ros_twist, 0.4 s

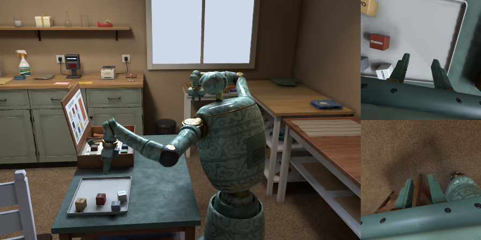R 584 -282 169, 9 -14 -99, -87 -50 -1, 30. L 286 658 112, 12 12 -99, 70 -71 0, 44. Base. Camera -907 1364 834, 67 -67 -33, -70 -71 1

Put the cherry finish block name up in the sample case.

right_twist: {linear: {x: 0.000, y: 0.000, z: 0.000}, angular: {x: 0.00, y: 0.00, z: 0.00}}
right_gripper: {position: 0.030}
left_twist: {linear: {x: -0.121, y: 0.130, z: -0.032}, angular: {x: 0.01, y: 0.00, z: -0.06}}
left_gripper: {position: 0.044}
cmd_vel: {linear: {x: 0.000, y: 0.000}, angular: {z: 0.000}}
